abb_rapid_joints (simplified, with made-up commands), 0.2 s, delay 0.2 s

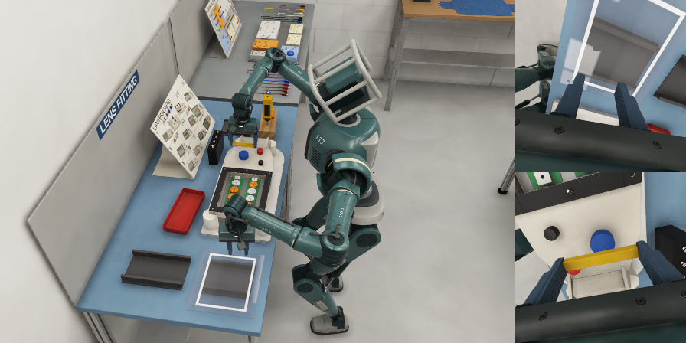R joints 115 37 -105 110 -71 84 -13, 412 -131 177, 0 0 -100, 99 -13 0, 91. L joints 118 79 -108 104 98 -98 -65, 401 417 175, 1 -1 -100, 100 0 1, 41. Torso joints 379. Base. Camera 292 1318 1364, 3 -73 -68, -100 -3 -2
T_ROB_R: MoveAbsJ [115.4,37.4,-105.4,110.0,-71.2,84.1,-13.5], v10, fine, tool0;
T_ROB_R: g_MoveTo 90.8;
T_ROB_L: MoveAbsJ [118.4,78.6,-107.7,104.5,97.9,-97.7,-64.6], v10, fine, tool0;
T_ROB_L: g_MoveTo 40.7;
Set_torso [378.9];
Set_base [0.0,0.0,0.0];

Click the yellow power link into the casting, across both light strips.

T_ROB_R: MoveAbsJ [111.3,22.4,-104.5,105.5,-72.6,79.3,-3.4], v300, fine, tool0;
T_ROB_R: g_MoveTo 81.1;
Set_base [0.0,-0.2,0.0];
